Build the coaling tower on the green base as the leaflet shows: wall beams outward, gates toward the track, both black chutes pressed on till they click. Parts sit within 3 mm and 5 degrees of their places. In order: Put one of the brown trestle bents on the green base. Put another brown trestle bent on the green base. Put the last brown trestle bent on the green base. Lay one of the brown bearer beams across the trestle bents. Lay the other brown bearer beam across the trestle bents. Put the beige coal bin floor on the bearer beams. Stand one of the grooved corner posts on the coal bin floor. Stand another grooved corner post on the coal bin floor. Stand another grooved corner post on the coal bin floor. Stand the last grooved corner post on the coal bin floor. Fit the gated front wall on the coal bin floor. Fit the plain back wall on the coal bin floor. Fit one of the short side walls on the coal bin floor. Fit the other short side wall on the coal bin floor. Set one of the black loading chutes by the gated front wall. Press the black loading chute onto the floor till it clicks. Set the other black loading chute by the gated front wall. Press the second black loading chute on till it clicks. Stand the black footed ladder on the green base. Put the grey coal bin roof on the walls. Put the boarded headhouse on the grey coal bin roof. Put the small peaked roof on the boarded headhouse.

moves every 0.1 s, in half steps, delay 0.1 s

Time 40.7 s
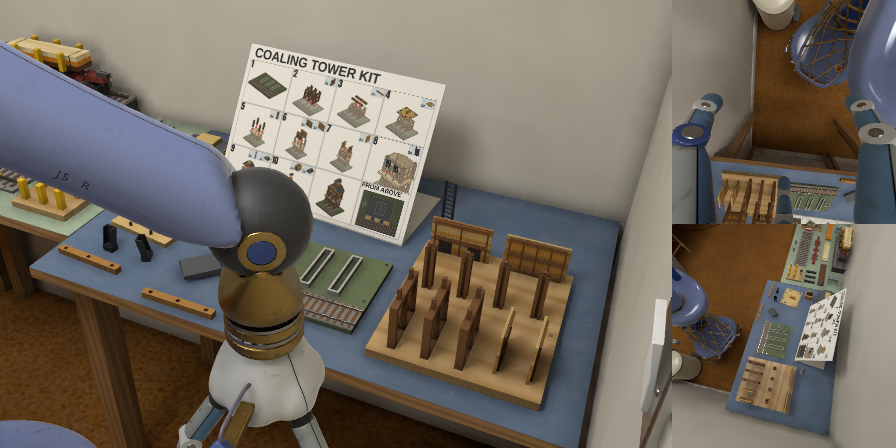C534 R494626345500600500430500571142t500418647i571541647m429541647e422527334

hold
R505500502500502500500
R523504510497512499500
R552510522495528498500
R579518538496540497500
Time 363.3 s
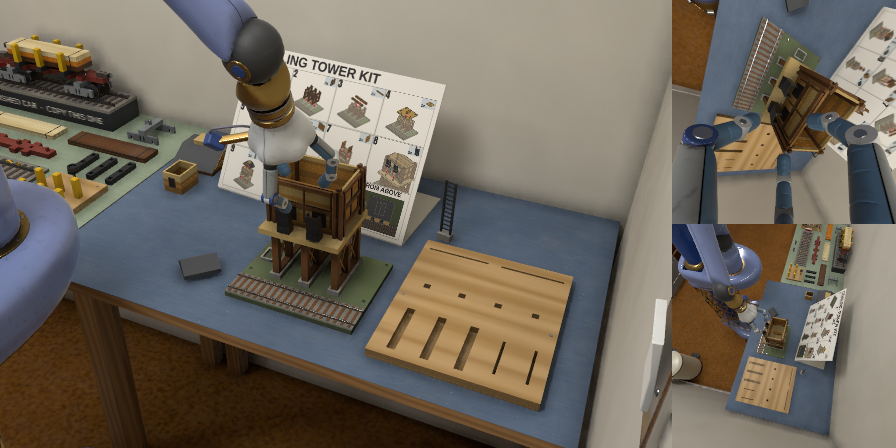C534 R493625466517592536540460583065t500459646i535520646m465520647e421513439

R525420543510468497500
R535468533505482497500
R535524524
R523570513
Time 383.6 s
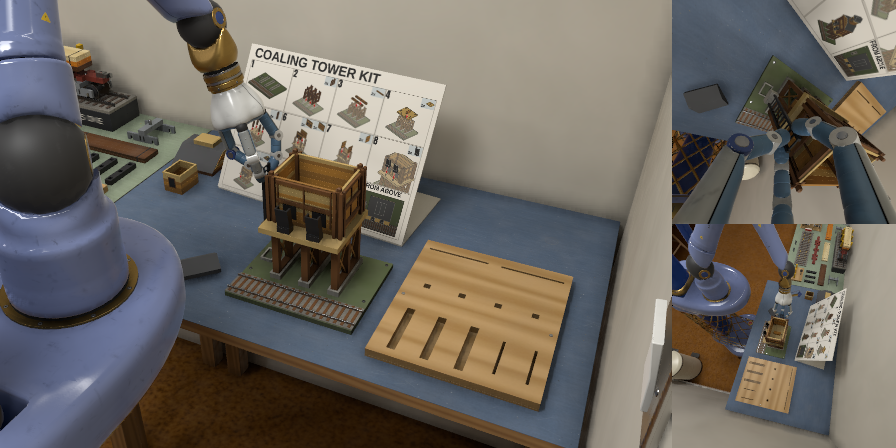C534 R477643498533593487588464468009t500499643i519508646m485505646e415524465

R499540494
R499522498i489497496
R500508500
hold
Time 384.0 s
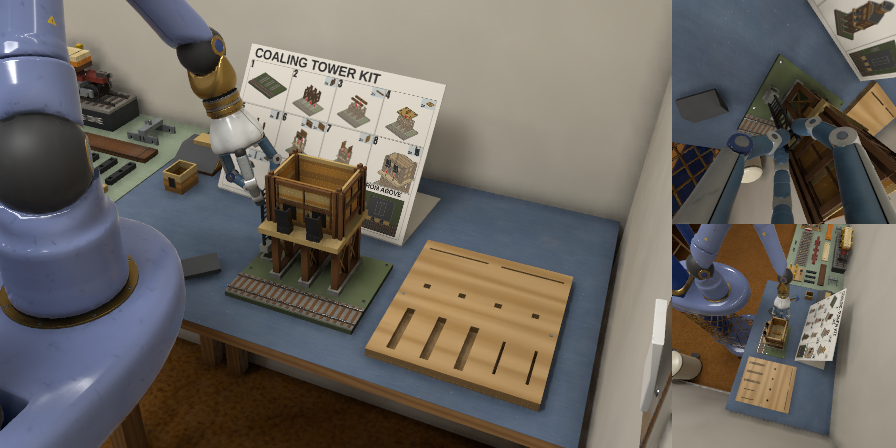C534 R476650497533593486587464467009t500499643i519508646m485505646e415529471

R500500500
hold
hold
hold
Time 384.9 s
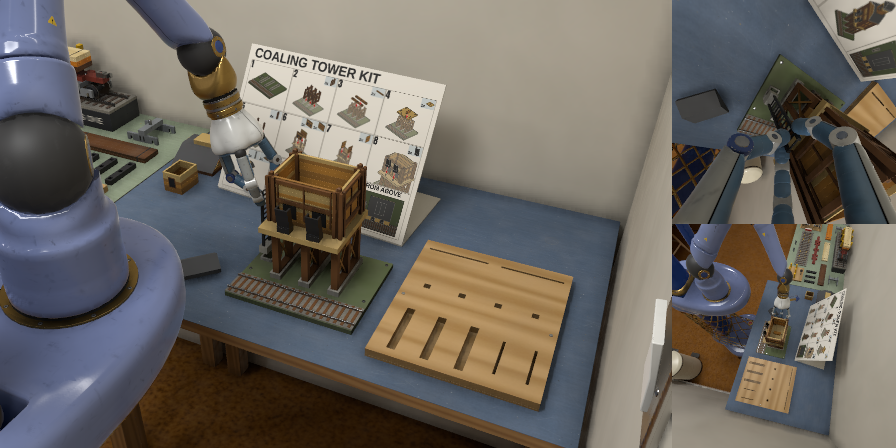C534 R476651497533594487588465467009t500499643i519508646m485506646e415529471

R502500499
R504502500502498499500
R506504499502496499500
R506504499500494500500
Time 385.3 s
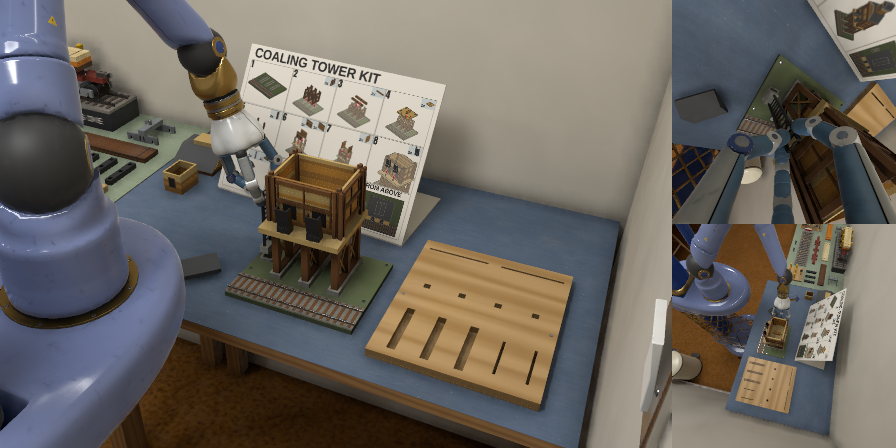C534 R477651496533594487588465467009t500499643i519508646m485506646e416529471

R504506500
R502506499
R500506500
R500506500
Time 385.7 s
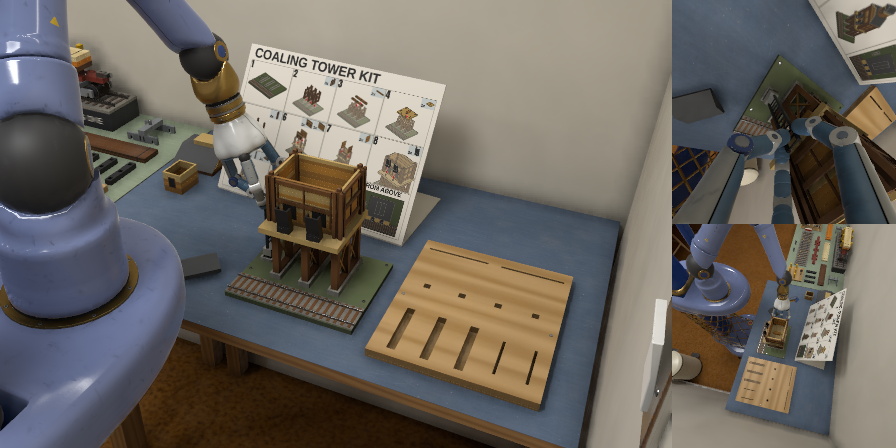C534 R478652496533594488588465470009t500499643i519508646m485506646e416530472

R500508500
R500508500i488498496
hold
hold
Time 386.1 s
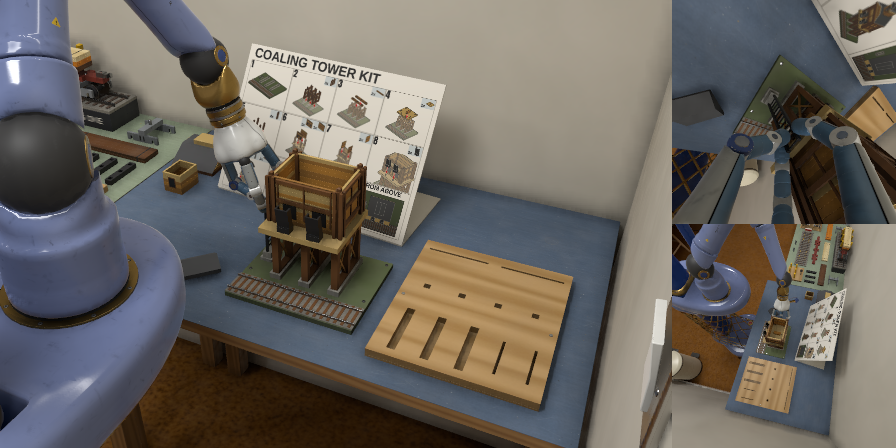C534 R478654496533594488588465469009t500499643i519508646m485506646e417531473

Ri488498495
Rt499500500
R500500500i491498496m509499496
Ri497499499m503500499
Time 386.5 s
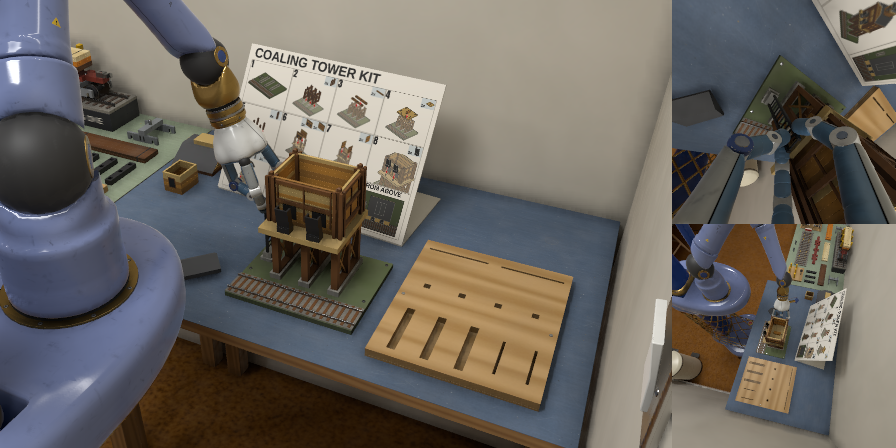C534 R478654496533594488588465470009t500499643i519508646m485506646e417531473

Ri501500500m499500500
Rt500498500i501501500m499501500
Rt500497500i502501500m499501500
Rt500497500i502502500m498502500
Rt500492501i505504500m495504500
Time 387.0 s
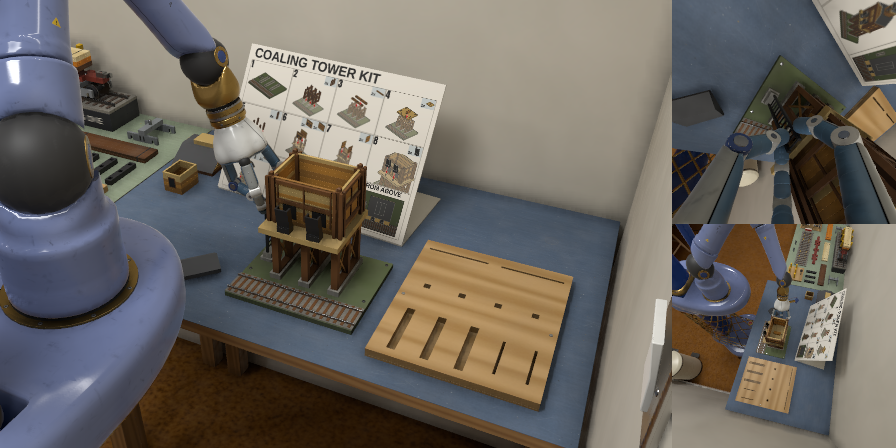C534 R478654496533594488588465470013t500498643i521509646m483506646e417531473

Rt500480502i509507500m491507500
Rt500479503m492507500
Rt500484502i504504500m496505500
Rt500492501i500501500m500502500
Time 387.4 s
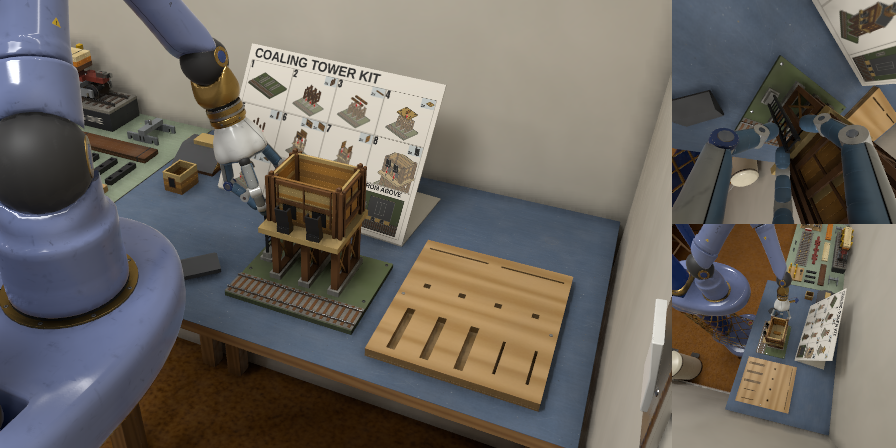C534 R478654496533594488588465470036t500480645i528514646m476512646e417531473

Ri497500501
R500498500t500498501i496499501
R496486500i496498500
R489470506t500495501i501501500m496502501
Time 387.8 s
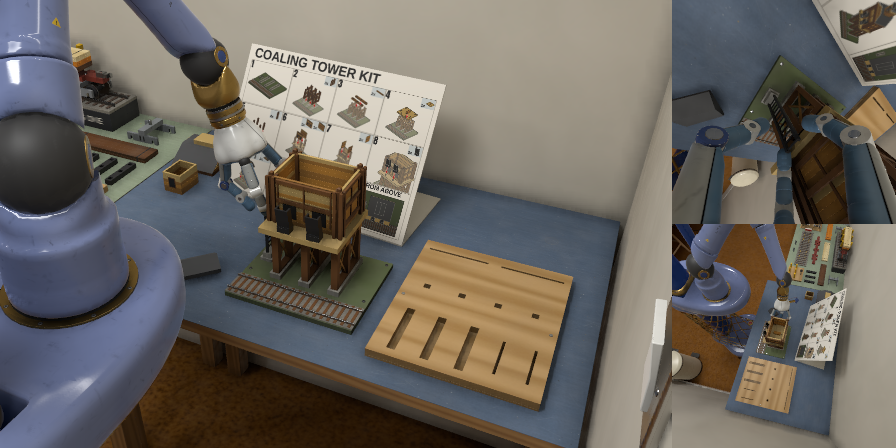C534 R478654496533594488588465470042t500472646i527516647m476514646e417531473

R485456515500498500500t500491500i506504500m492504501
R484450531499492503500
R498472564495476512500m495503500
R516502595493462517500
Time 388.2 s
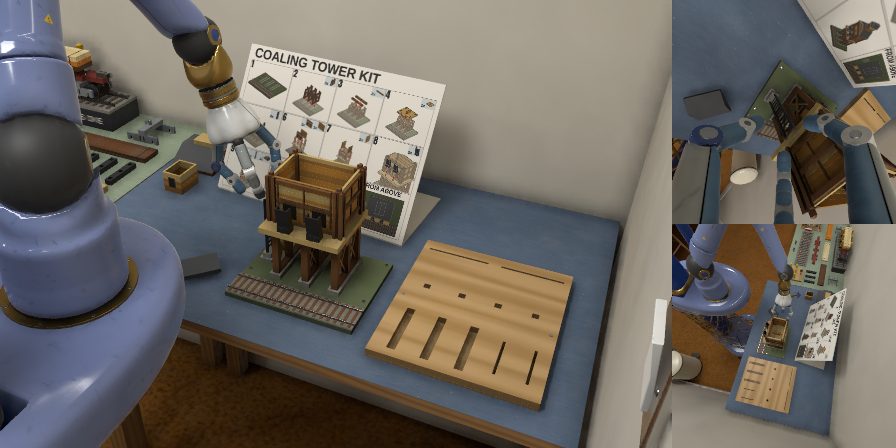C534 R475645500533594489590465472054t500465647i530518647m470517647e414527468

R526526602492456520500
R525536591495458521500
R523536569499466516500
R519532549501476511500
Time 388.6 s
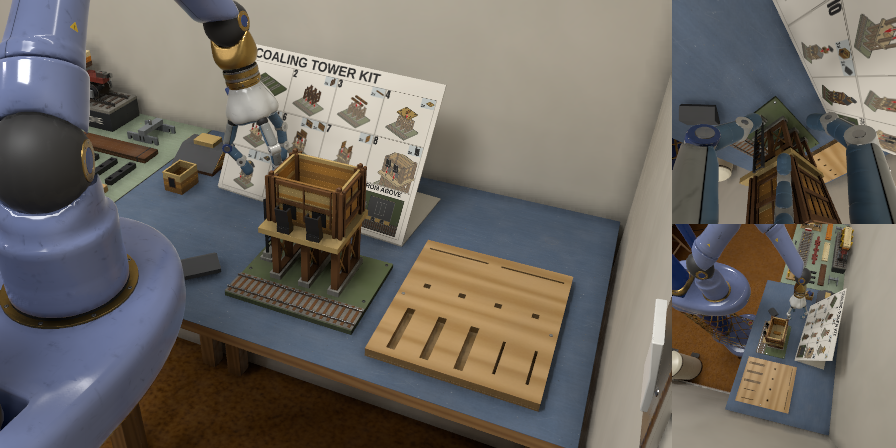C534 R479649520522597491597478502058t500463647i532519647m468519647e428534476

R509524527501486506500
R503516514502492504500
hold
R501502502501498502500
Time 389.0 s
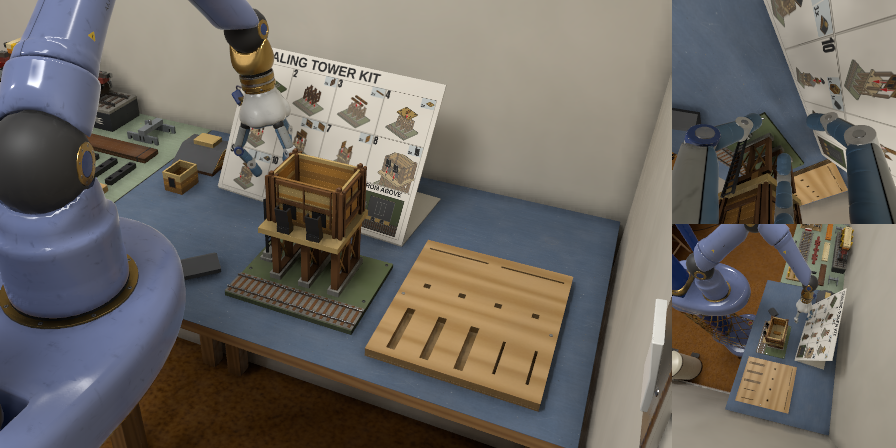C534 R481654528518598494598483514058t500463647i532519647m468519647e435540480

hold
hold
hold
B501505500
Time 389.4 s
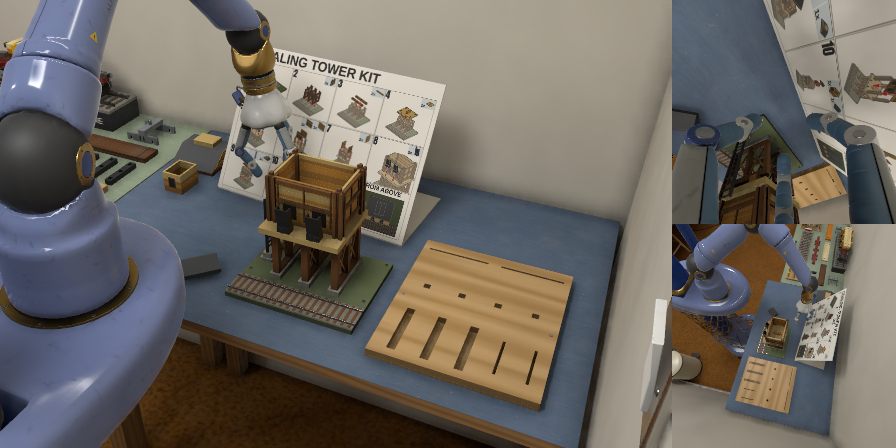C534 R481655528517598494598484515058t500463647i532519647m468519647e435540480

B502514500
B503524500
B504533500
B505540500
